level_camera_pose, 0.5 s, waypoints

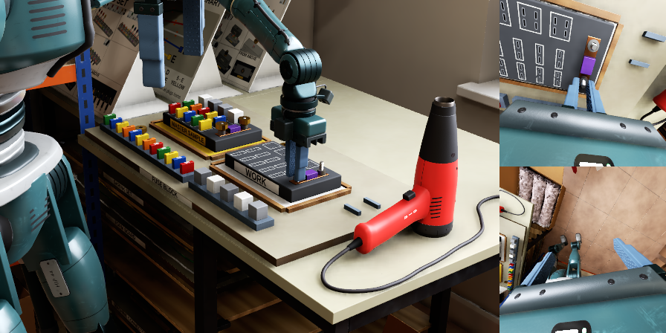R -76 242 844, 0 100 0, -26 0 -96, 110. L 94 639 1455, -1 100 0, 59 1 -81, 15. Base. Camera 1491, 0 40 92, 100 -1 0
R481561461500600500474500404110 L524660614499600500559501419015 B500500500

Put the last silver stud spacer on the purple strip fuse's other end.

L524661614499600501558501419000
